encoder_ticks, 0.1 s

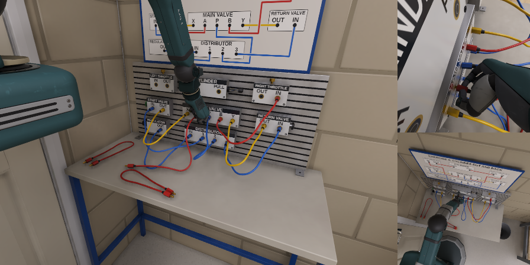R joints 1 60 93 3 108, 686 14 170, 51 56 -65, 0 -76 -65, 1, tips 16 35 106, 18 58 111, 7 45 63. Torso joints 787. Camera -59 -391 466, 81 42 -39, 47 -88 2
2063,2726,3106,2085,3279,1,16,35,106,18,58,111,7,45,63,787

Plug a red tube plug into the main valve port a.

2057,2734,3076,2096,3261,0,20,56,93,24,36,93,7,45,63,788
